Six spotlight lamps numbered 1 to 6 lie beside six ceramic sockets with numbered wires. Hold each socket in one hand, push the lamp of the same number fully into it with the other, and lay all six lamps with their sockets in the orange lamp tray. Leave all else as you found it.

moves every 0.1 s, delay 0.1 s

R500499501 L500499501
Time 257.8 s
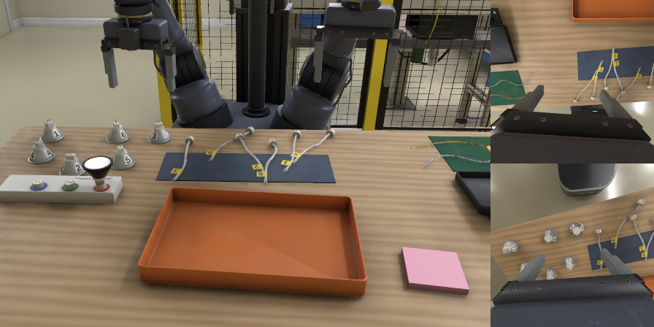C528 R449581475500600500598500482110e430528551 L547570453500600500402500518110e567527528

R500500501 L500500501
Re500497499 Le500497500
Re499494499 Le501493500
Re499490499 Le502490501
R500500501e499488499 Le502487501
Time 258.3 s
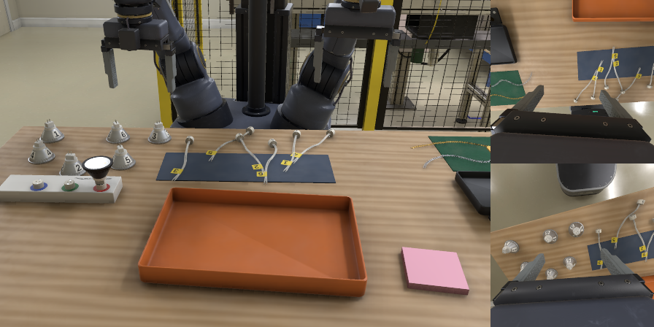C528 R449581475500600500598500482110e429527551 L547570453500600500402500518110e567526528

Re498486499 L500500501e502484501
Re498483499 Le502482501
Re498482498 Le502481501
Re498481498 Le502480500
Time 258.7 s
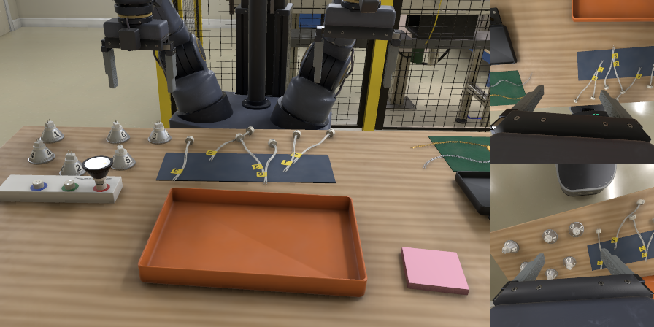C528 R449581475500600500598500482110e429521550 L547570453500600500402500518110e568520529

Re498481497 Le502480500
Re499480497 Le502479499
Re499481496 Le501480499
Re498482496 Le501480498
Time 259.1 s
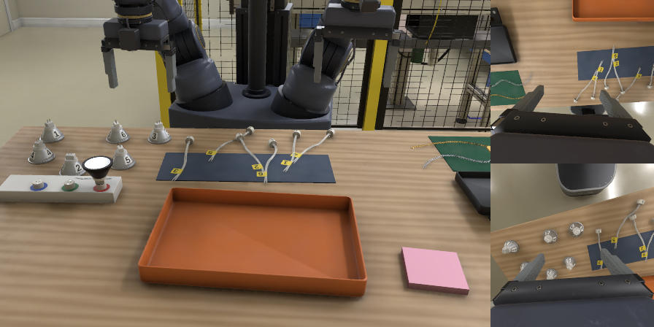C528 R449581475500600500598500482110e428512550 L547570453500600500402500518110e569511529

Re498482496 L500499501e500480498
Re499483496 Le500482497
Re500486496 Le500485497
R500499501e499489496 Le500488498
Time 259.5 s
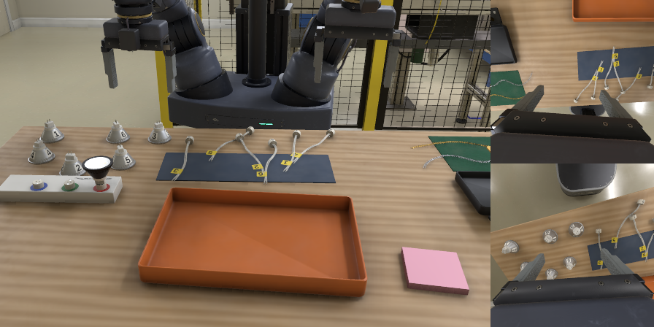C528 R449581475500600500598500482110e428505548 L547570453500600500402500518110e569502528

Re499492497 L500498501e500491498
R500498501 Le500493498
hold
hold
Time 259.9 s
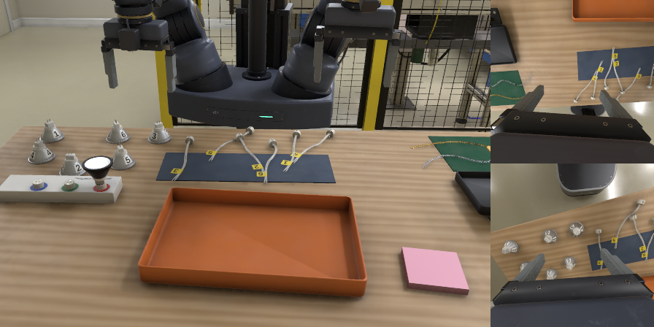C528 R449581475500600500598500482110e427501547 L547570453500600500402500518110e569498527

hold
hold
R502505503500492500486
R505512506500484500472
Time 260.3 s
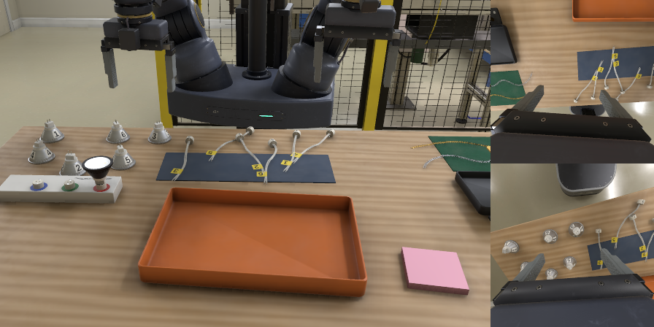C528 R449581475500600500599500483110e427500547 L547570453500600500402500518110e569498527

R506516507500480500500
R506515506499480500460
R506515507500480500460
R506515507500481500467
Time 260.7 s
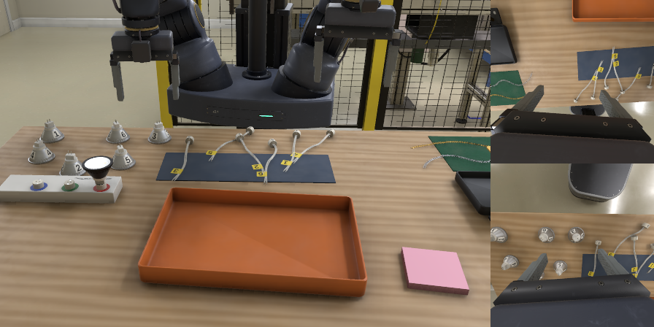C528 R451588477500600500599500512091e426501546 L547570453500600500402500518110e569498527

R505514506500482500500
R504513505500483500500
R505512505500484499500
R504510505500486499500
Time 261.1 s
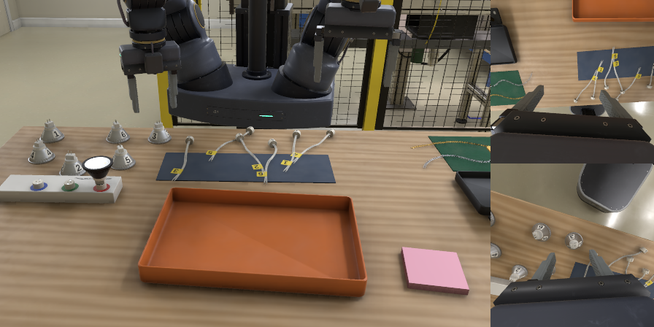C528 R453594479500600500593500538066e425502545 L547570453500600500402500518110e569498527

R502506504499492500500
hold
R501499501500500500500
hold
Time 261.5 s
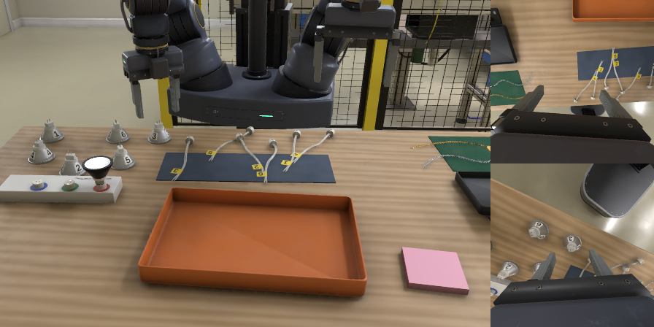C528 R454596480500600499588500547066e425503544 L547570453500600500402500518110e569498527

hold
hold
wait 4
R499516501500499500500
R499533501
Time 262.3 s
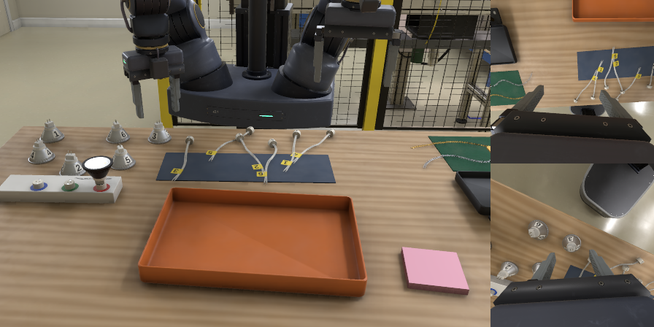C528 R454597480500600500588500547066e425503544 L547570453500600500402500518110e569498527

R499533501
R500521501
R500515501
R500512501
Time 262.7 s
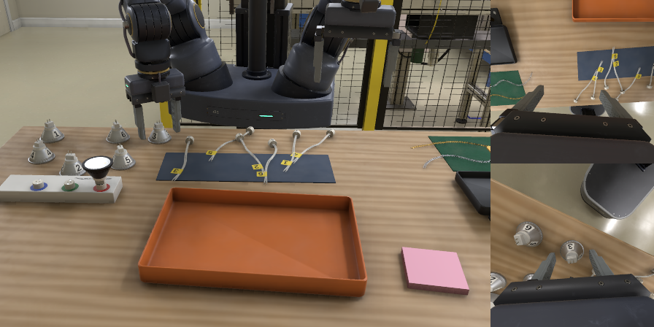C528 R454608480500600500588499547066e425506538 L547570453500600500402500518110e569498527

hold
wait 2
R500500501500500500460
R500500501500500500460
R500500501499500500460
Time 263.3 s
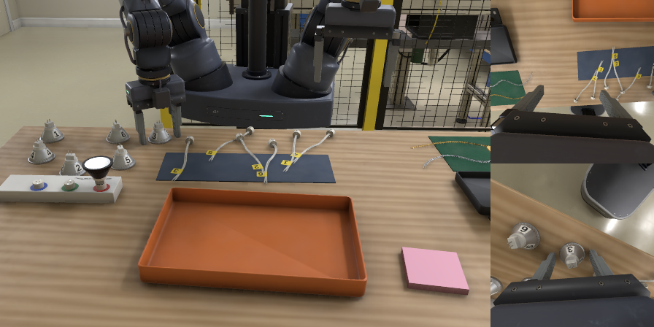C528 R454612480500600500588500547066e425507537 L547570453500600500402500518110e569498527

hold
hold
R500499501501500500460
R500499501501500500490
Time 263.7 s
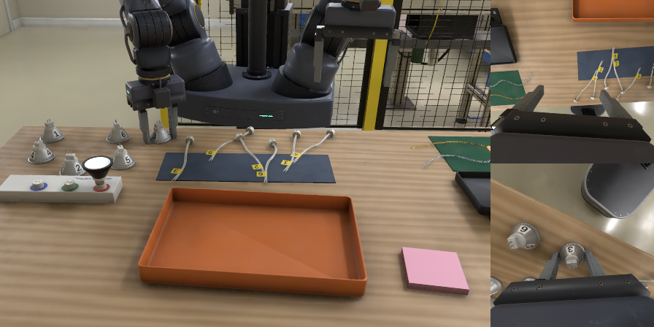C528 R454612480500600499588500547048e425507537 L547570453500600500402500518110e569498527

R500500501500500500490
R500491501500501499490
R500477501500502498500
R500471500501507496500
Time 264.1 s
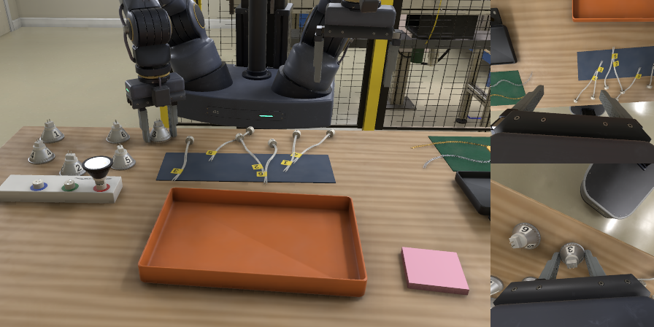C528 R454611480501600500588499547048e425507537 L547570453500600500402500518110e569498527

R500479501502512494500
R499487501504516492500
R499489501504517491500
R500490500505517491500
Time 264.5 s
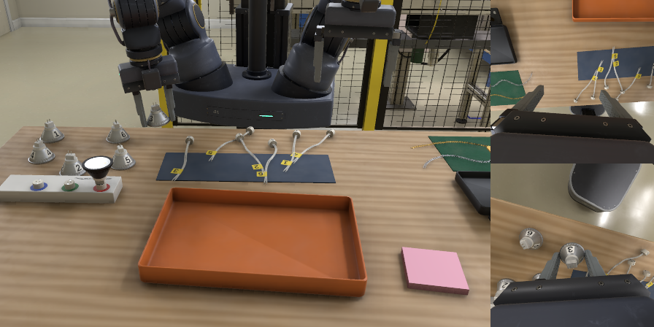C528 R454601480511599503595489529048e423505542 L547570453500600500402500518110e569498527

R500489501505517491500
R500490501506517491500
R499489501506517491500
R499490501507516491500
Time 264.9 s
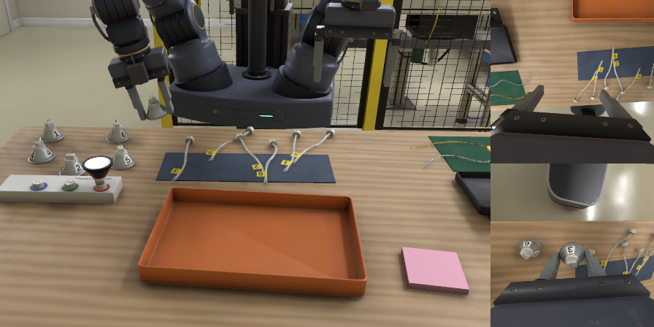C528 R454597480525597506597475504048e420505544 L547570453500600500402500518110e569498527

R498491501508516492500
R498491500509516492500
R497492500509516492500
R496492500509516492500
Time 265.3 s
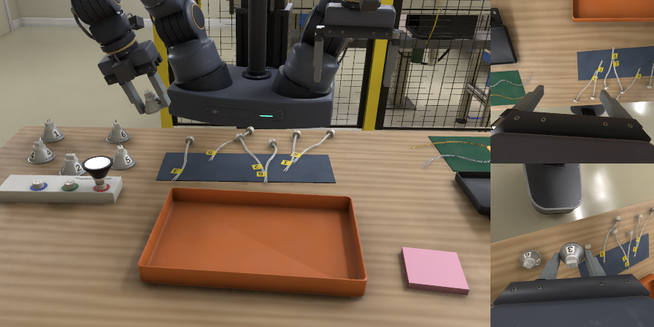C528 R453593480538592510591464478048e418506544 L547570453500600500402500518110e569498527

R494492500510515492500
R494492501511515492500
R494493500511515493500
R495493500511514493500
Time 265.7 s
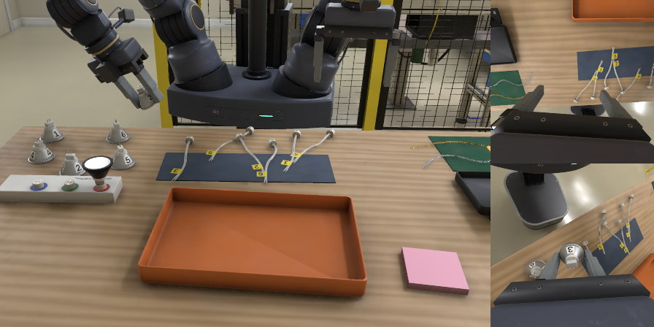C528 R451590480551585513578460452048e415508544 L547570453500600500402500518110e569498527

R495493500512514493500
R494493500513513493500 L489504504500500500483
R494492500513513493500 L468511510500499500500
R494492500513513493500 L452516514500498500467
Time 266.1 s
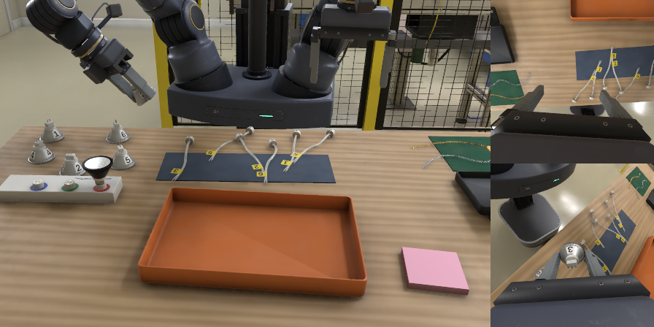C528 R448587479562577516563464431048e413510542 L544571454500600500402500518108e569498527

R494492500514512494500 L446517515
R494492500515512494500e492510494 L447518515500498500474
R494492500515512494500 L446518515499498500500
R494492500515511493500 L447517515499498500480
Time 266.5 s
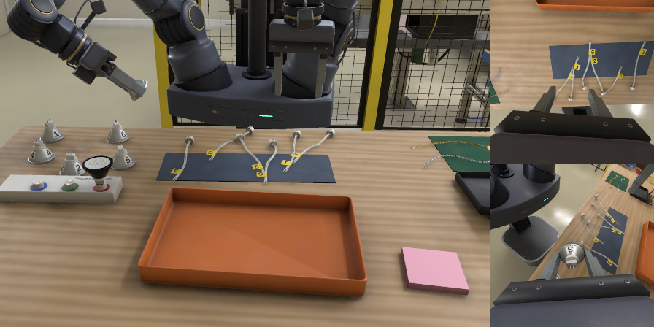C528 R445584479572567519545475414048e411514540 L522579460500600500401500515060e562498525

R494492500515510493500 L447517515
R494492499516510494500 L447518515500498501484
R494492500516509494500 L448518514500498501500
R496494500513507496500 L450517514500498501500
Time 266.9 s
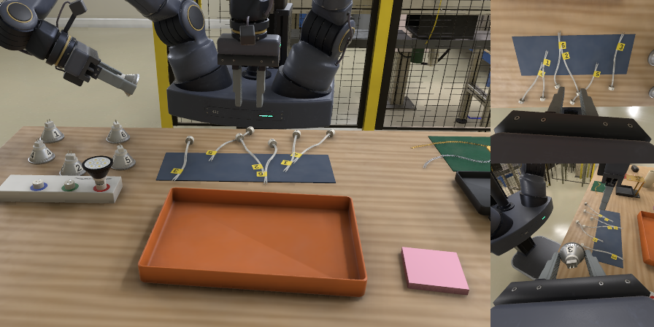C528 R443581478581555521530493405048e408517537 L499587466500600500401500512030e550500521

L450517514
R501498501 L452517514500499500500
R501499502500500500500 L451518514500498500500
R501499501 L461515511
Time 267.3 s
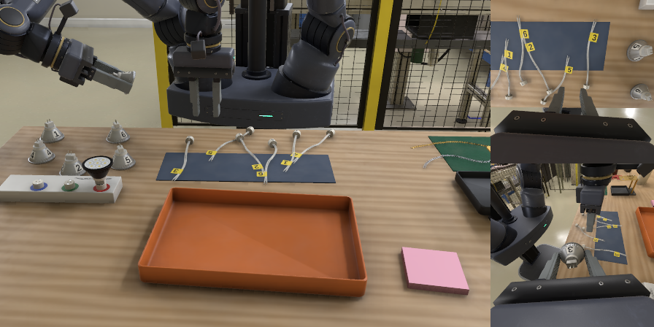C528 R442580478583551522525500403048e407519536 L478594472501600500400501510030e536504517

L481507506
hold
hold
hold
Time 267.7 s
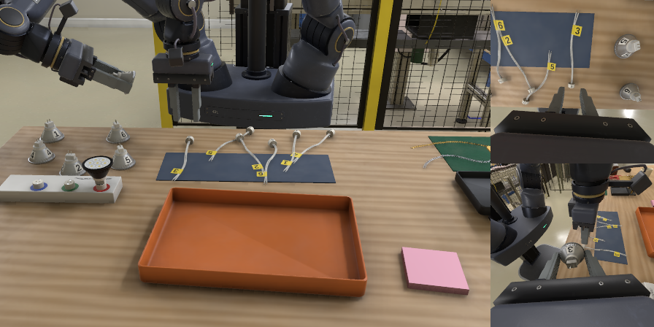C528 R442580478583550522525500403048e407519536 L470597474501600500400501509030e528507516

hold
hold
L502499501
hold
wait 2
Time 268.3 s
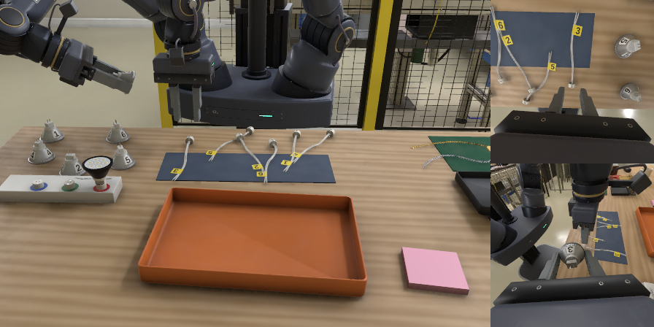C528 R442580478583551522525500403048e407519536 L470597474500600500400500509030e529507516

L501515500
L502530500
L502530500500499500500
L501519500
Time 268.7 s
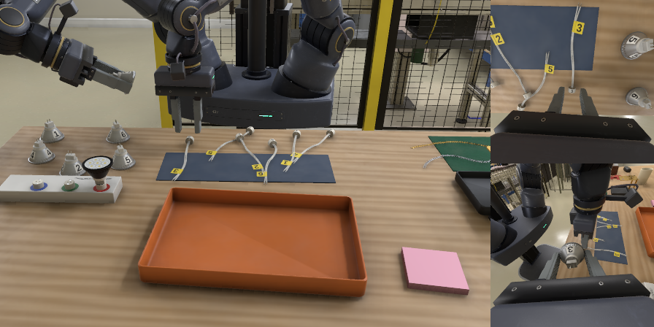C528 R442580478583551522525500403048e407519536 L470604474501600500400501509030e527509515

L501512501
L502510501
L501506500
hold
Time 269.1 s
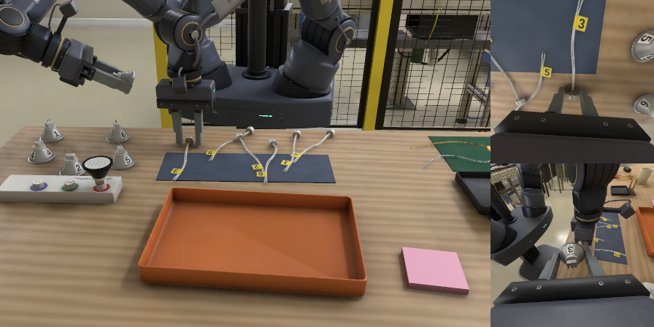C528 R442580478583551522525500403048e407519536 L470611474500600500400500508030e525511513

hold
L501499501500500501470
hold
hold
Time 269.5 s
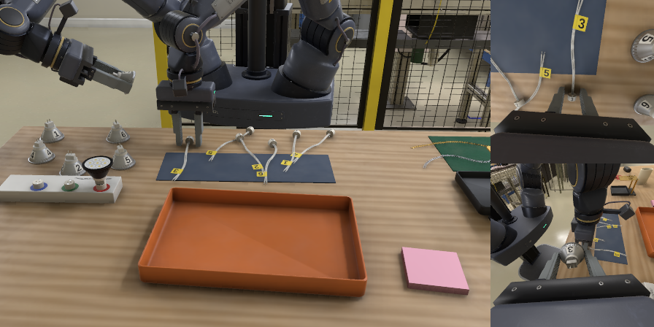C528 R442580478583551522525500403048e407519536 L470611474500600500400500508030e525512513

hold
hold
hold
L501497501
L501485500499502500500
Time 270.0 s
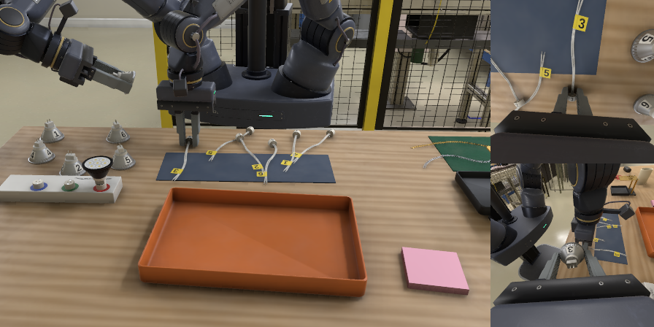C528 R442580478583551522525500403048e407519536 L470611474500600500400500508016e525512513

L501472500499504501500
L502467500498509504500
L504471500498515506500
L505473499497517506500
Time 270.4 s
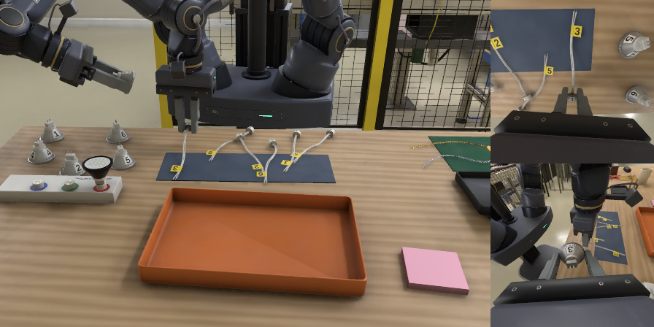C528 R442580478583550522525500403048e407519536 L470602473497600498401497515016e529508515

L504473499496518506500
L503473499495518506500
R503499502 L504473498495518507500
R515499505 L505474498495518506500
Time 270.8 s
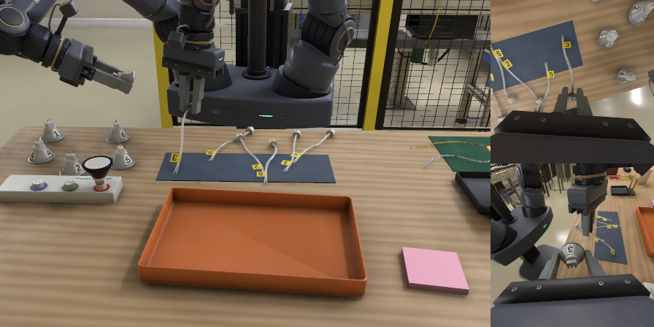C528 R442580478583550522525500403048e407519536 L472591473487599495409490540016e539503518

R529499508 L507475498494517506500
R536499510501501500500 L508476498494517506500
R536499510 L510477498494517506500
R535499509 L511478497493517505500
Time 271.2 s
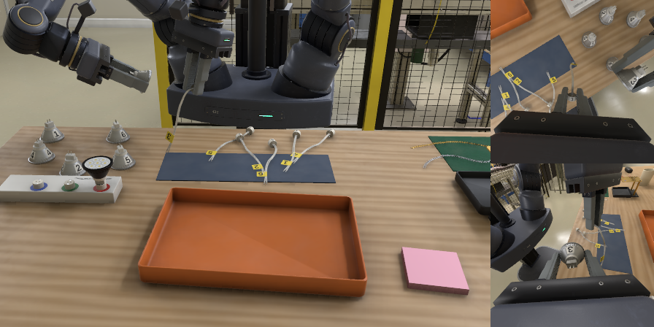C528 R451580481584550522525501403048e410516538 L474580471477597491423487563016e549500520

R535499509 L512479496492516505500
R535499510501500501500 L513479496492516505500
R535498510 L514480497492515504500
R535499510501501500500 L514479497492515504500
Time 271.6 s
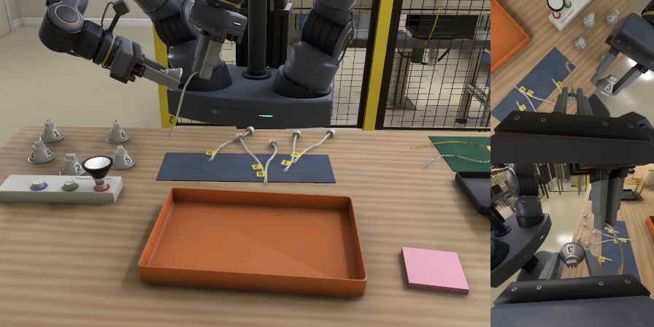C528 R466580484584550522525502403048e414512540 L479572470467594488442490581016e559498524

R535499510 L513479497492515504500
R533499508 L512481498492514504500
R531499506 L510483501492513504500
R526499500501500500500 L506487507493511503500
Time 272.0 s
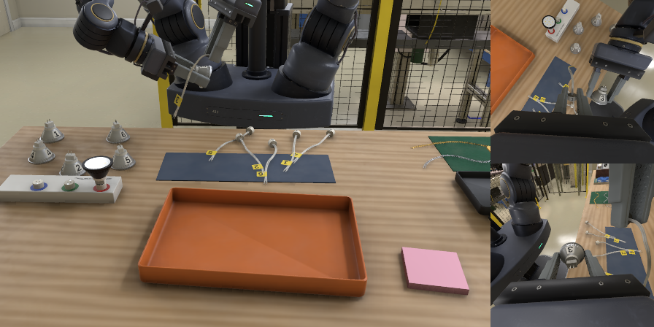C528 R481580488584550522524503403048e417509540 L484563468459590485461497592016e567497528

R519499494 L501493512495507502500
R513499487 L496498518
R508498484 L492502521499501500500
R506497486 L491505519500501500500
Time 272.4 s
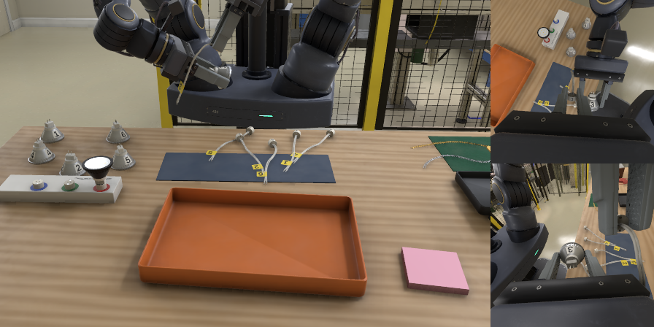C528 R489580485584550523524504403048e421510536 L485560472454587483472503596016e571496533

R505495490 L491508514
R504493495 L493510508
R504491500 L493511503
R504490502 L493512500
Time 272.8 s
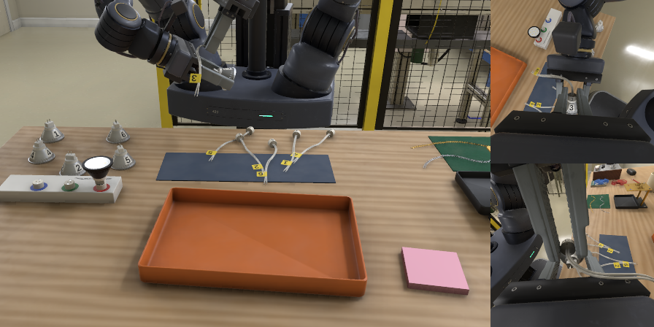C528 R491578481584550523524504403048e422511533 L481563478454587484473503596016e570495534

R504491502 L494511499
R503494502 L496507500
L499502500
hold
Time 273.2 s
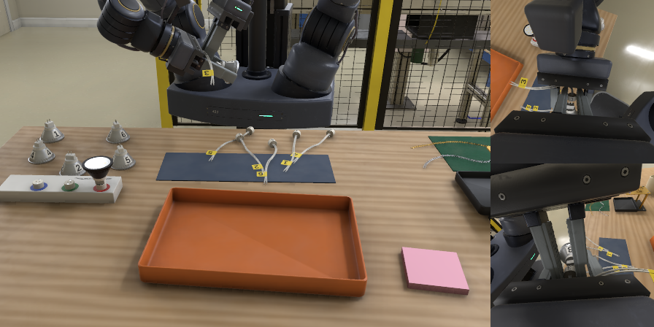C528 R493575481584550522524504403048e423510535 L479568478454587484473503596016e568496531

hold
hold
hold
hold
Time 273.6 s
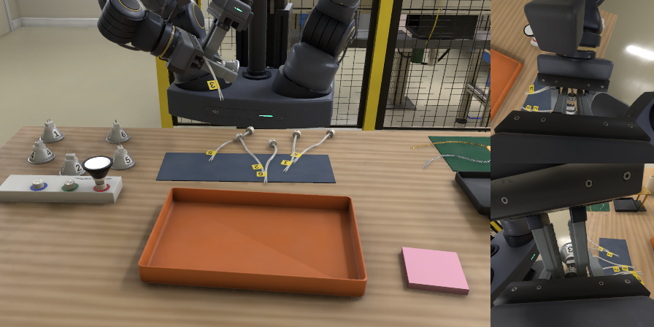C528 R493575481584550522524504403048e423510535 L479568478454587484473503596016e568496531

hold
hold
hold
hold
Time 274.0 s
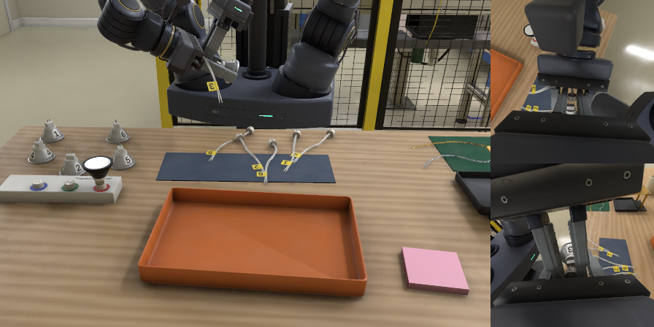C528 R493575481584550522524504403048e423510535 L479568478454587484473503596016e568496531

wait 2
L502500502
L504502502
L505502502
hold
